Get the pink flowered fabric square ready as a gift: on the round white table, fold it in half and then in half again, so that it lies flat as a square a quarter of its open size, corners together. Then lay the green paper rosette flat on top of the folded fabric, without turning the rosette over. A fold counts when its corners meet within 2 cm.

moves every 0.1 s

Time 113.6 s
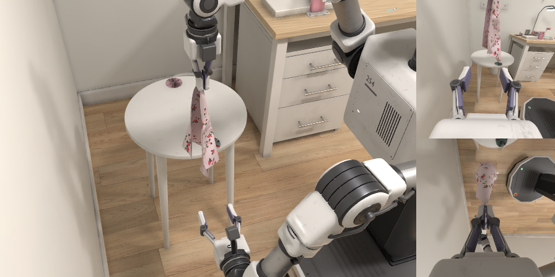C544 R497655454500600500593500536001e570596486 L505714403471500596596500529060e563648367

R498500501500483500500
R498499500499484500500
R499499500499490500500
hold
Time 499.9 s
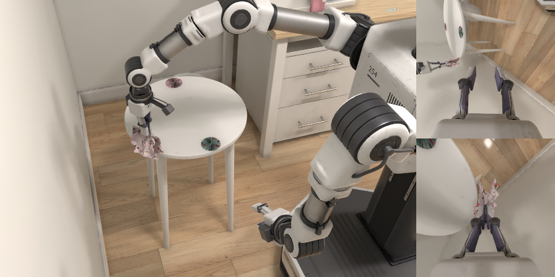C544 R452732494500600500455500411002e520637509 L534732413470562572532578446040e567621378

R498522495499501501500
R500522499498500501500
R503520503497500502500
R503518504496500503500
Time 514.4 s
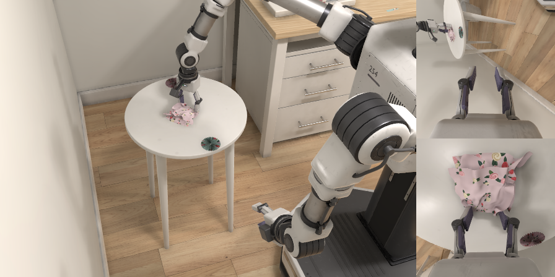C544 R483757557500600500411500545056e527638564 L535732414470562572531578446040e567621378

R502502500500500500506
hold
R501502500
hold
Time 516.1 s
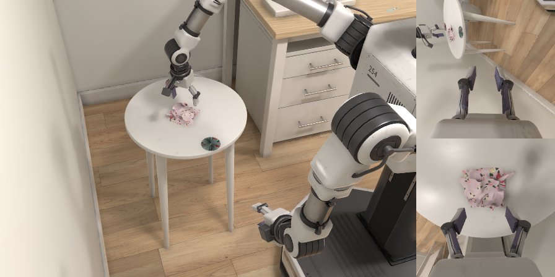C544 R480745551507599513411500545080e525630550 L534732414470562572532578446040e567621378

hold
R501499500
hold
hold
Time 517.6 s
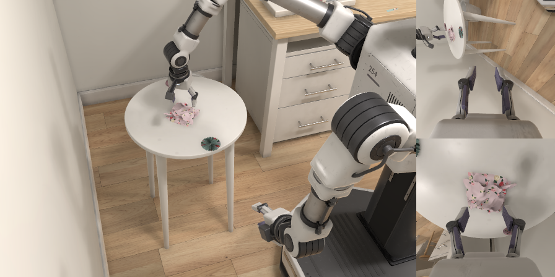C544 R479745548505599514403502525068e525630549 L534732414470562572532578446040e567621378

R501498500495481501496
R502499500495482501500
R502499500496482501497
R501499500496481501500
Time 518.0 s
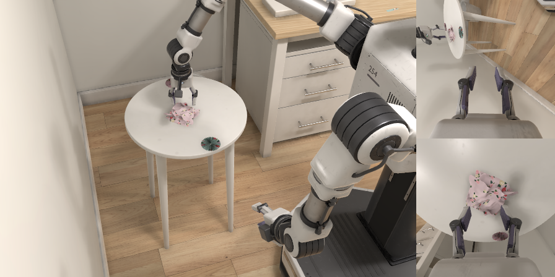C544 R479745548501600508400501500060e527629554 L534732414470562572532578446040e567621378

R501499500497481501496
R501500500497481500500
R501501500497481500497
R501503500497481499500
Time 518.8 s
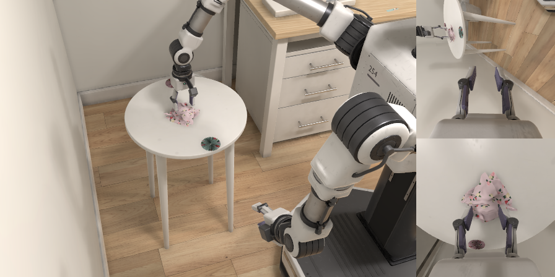C544 R479750548500600500412500453053e526632557 L534732414470562572532578446040e567621378

R501519500
R501517500
R501514499500500500505
R500508499
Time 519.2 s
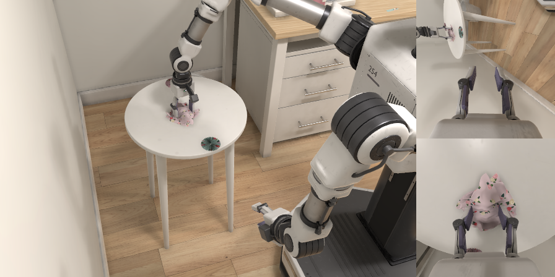C544 R479757548500600500413500450054e524638554 L534732414470562572532578446040e567621378

R499503498500500500510
R498503498
R498502498500500500505
R498502498
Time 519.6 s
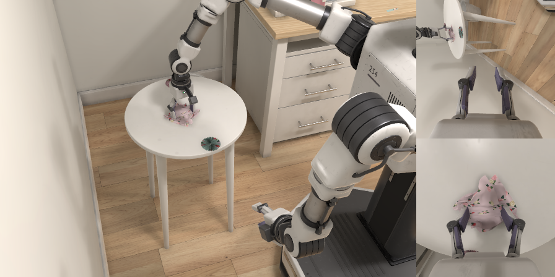C544 R478758548501600500413500450069e523639553 L534732414470562572532578446040e567621378

R498502498500500500506
R498503497
R498502497500500501505
R498502498
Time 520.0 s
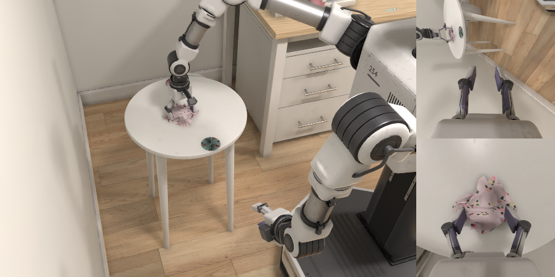C544 R477759547501600500413501450081e522640551 L534732414470562572532578446040e567621378

R498502498
hold
hold
hold
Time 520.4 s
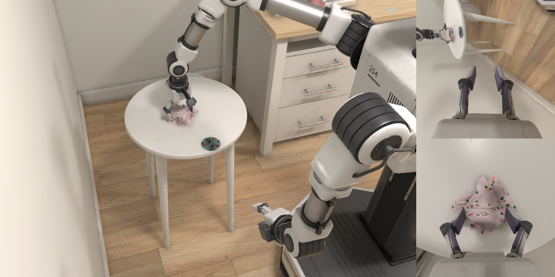C544 R476759546501600500413501450082e521641550 L534732414470562572531578446040e567621378

hold
R500494500499500500503
R500486500
R501479499500500501500
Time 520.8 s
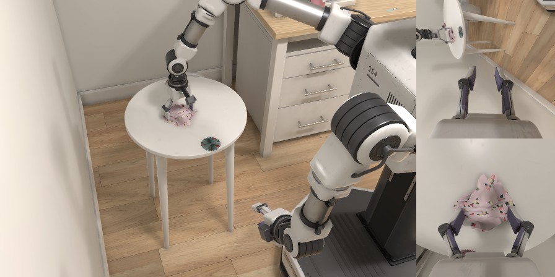C544 R475756547501600500413501450086e522639551 L534732414471562572532578446040e567621378

R502475499500501501500
R503474500500504500500
R503475501500508500504
R503481501500514500500
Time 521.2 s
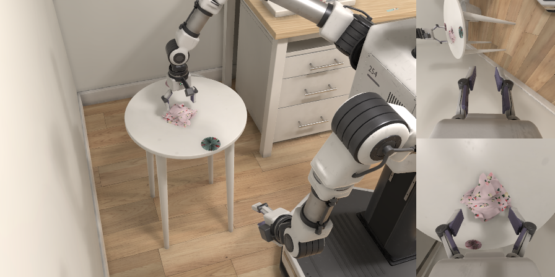C544 R476748547500600500411500454090e526632554 L534732414470562572532578446040e567621378

R504487501500517500500
R503493500500512500500
hold
hold
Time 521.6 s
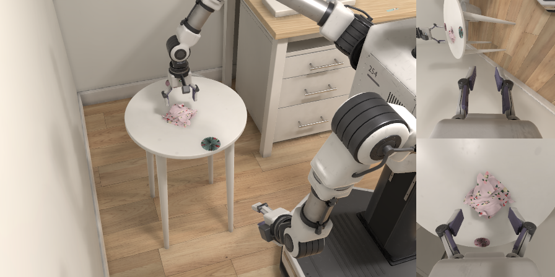C544 R477745547500600499405500469090e527630556 L534732414470562572532578446040e567621378

hold
R492499497500506500484
R482499493501511500467
R475500491501512500500
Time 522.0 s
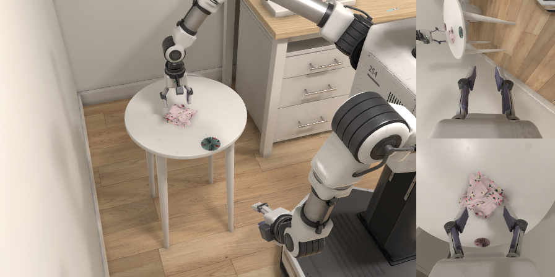C544 R472745545500600500402500478061e525631553 L534732414470562572532578446040e567621378

R474500491500511500470
R477502494499509500500
R480503496500507501500
R488503498
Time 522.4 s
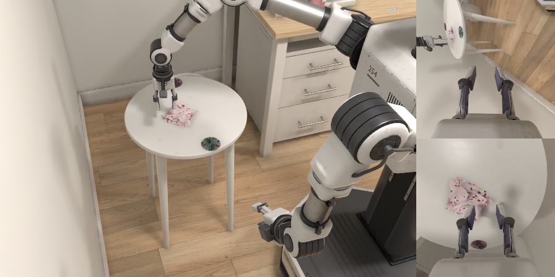C544 R463746543501600500401501490044e521637546 L534732414470563572532578446040e567621378

R495500498500501501500
hold
hold
hold
hold
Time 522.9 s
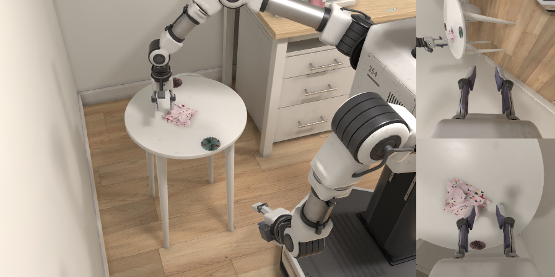C544 R462746543500600500401500490044e521638545 L534732414470562572532578446040e567621378

R503503498500496500475
R505507496500492500474
R505511496500492500500
R503512498
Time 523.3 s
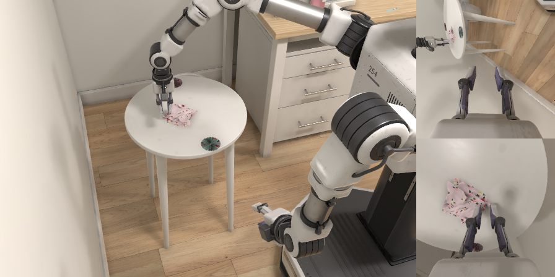C544 R463749542500600500401500483017e520640544 L534732414470562572532578446040e567621378

R501511499
R500509499500500500504
R500508499
R500507499500500501505
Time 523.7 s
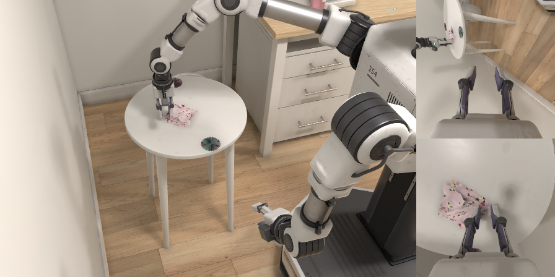C544 R463753542501600500402501481022e519643543 L534732414470562572532578446040e567621378

R500506500
R500505500
R501506500
R501505499
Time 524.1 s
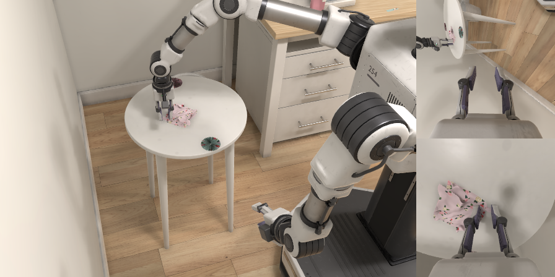C544 R462757542500600499402500481023e518646542 L534732414470562572532578446040e567621378

R501503499
R501503500500500500494
R502503500
R503503500500500500493
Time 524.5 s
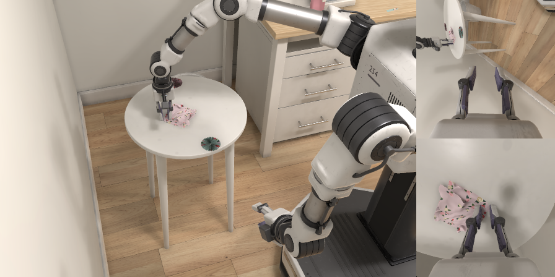C544 R462757542500600500402500481017e518646542 L535732414470562572531578446040e567621378

R504503500
R505503500500500500497
R506503501
R505503501500500500497
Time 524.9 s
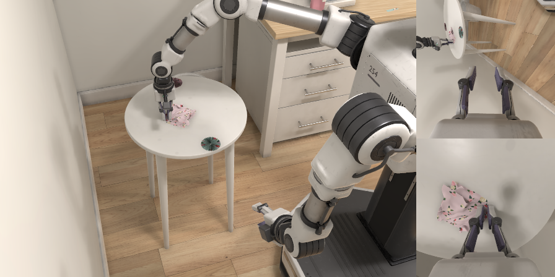C544 R464757542500600500402500481008e518645542 L534732414470562572532578446040e567621378

R505503500
R504503500500500500507
hold
hold
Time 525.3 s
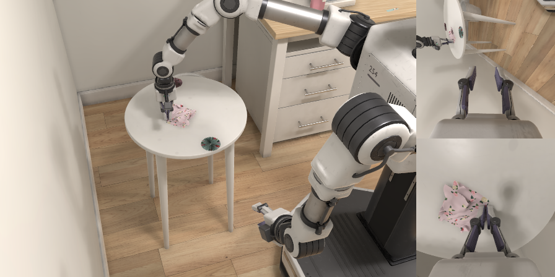C544 R464757542500600500402500481004e518645543 L534732414470562572531578446040e567621378

R503503500499500500497
hold
R502503500500501500505
hold
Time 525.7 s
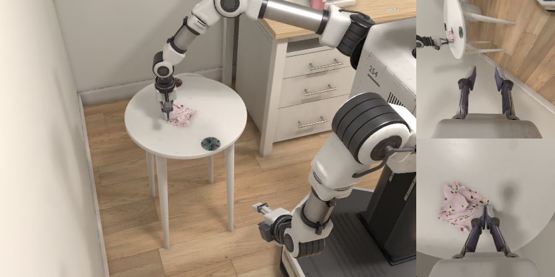C544 R464757542500600500402500481004e518645543 L535732414470562572531578446040e567621378

hold
hold
hold
R502499500499500500507
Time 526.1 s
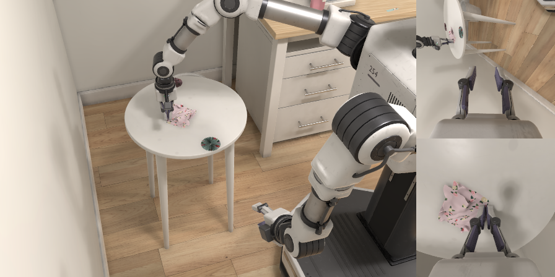C544 R464757542500600500402500481007e518645543 L535732414470562572531578446040e567621378

R502496500499500500509
R502492501500500500500
R502489501500500500513
R502485500
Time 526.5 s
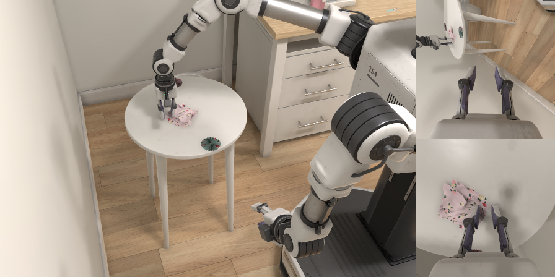C544 R465755542500600500402500481025e519642544 L534732414471562572532578446040e567621378

R501484500500500500540
R499482502500500500540
R498481504500500500532
R499487504
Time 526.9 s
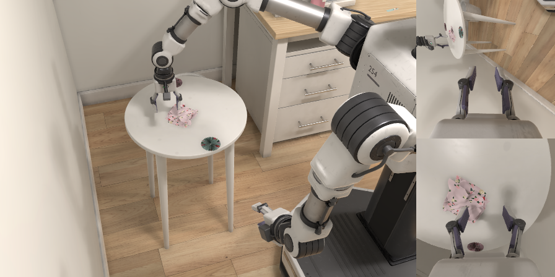C544 R464748543500600499402500481070e521638546 L534732414470562572532578446040e567621378

hold
R501498500
hold
hold
R509496503500508500491
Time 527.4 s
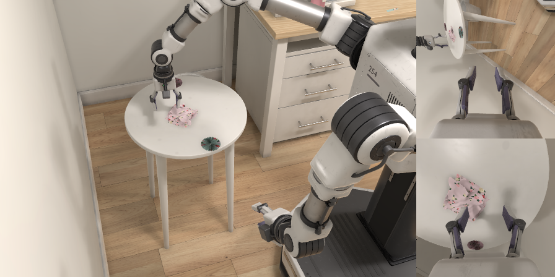C544 R464747544500600500402500482070e521638546 L534732414470562572532578446040e567621378

R516493508500516500483
R521492511500520500500
R521494510501520500495
R520497510501520500500
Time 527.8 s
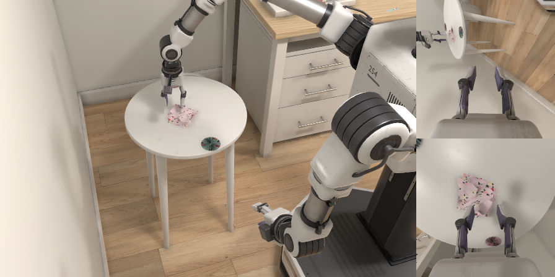C544 R471745548500600500400500509047e525633553 L534732414470562572531578446040e567621378

R519499509500521500496
R520502510500521500500
R519505509500520500497
R518510508500518499500
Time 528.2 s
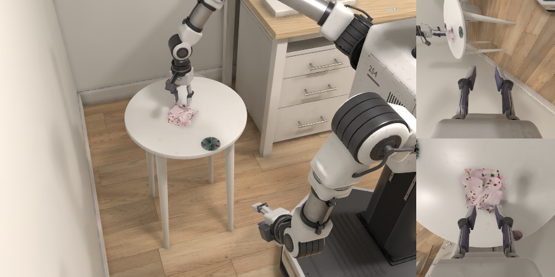C544 R479747551500600499407500536040e528631560 L534732414470562572532578446040e567621378

R514515507500515499500
R509519504501509500500
R504520502
R501518500
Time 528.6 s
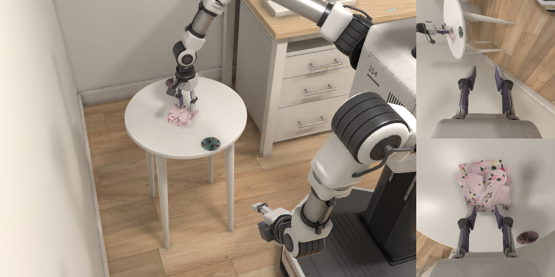C544 R481753553500600500411500546040e527635561 L534732414470562572532578446040e567621378

R501515499500500500507
R501509499
hold
hold
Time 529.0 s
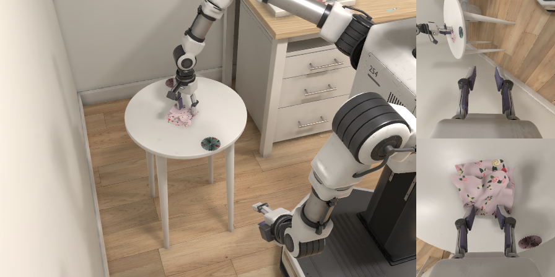C544 R481757553500600500411500546047e526638560 L535732414470562572531578446040e567621378

hold
hold
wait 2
R502493500500500500503
R501485499
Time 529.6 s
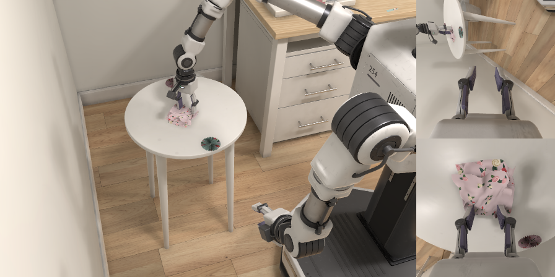C544 R481756553500600500411500546050e526637560 L534732414471562572532578446040e567621378

R499479496
R498479491
R494486485
R491496482
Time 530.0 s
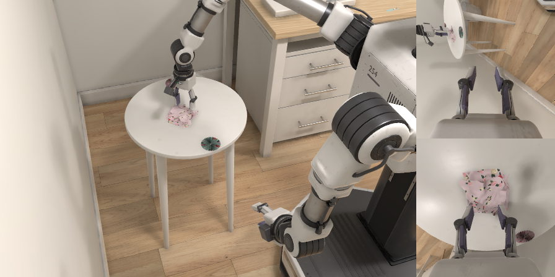C544 R480750550500600500411500546050e527632559 L535732414470562572531578446040e567621378

R493508486
R497517493
R500519498
R502517500499500500509
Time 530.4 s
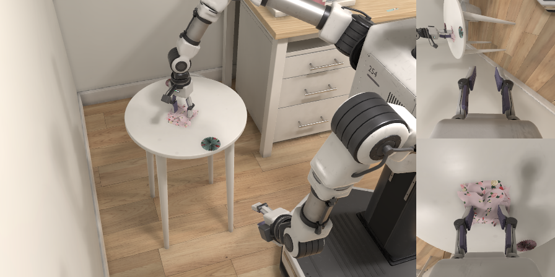C544 R477756546501600500411500546051e523637553 L534732414470563572532578446040e567621378

R502510500
R501504500500500501500
R502502500500500500497
R502502500500500500500
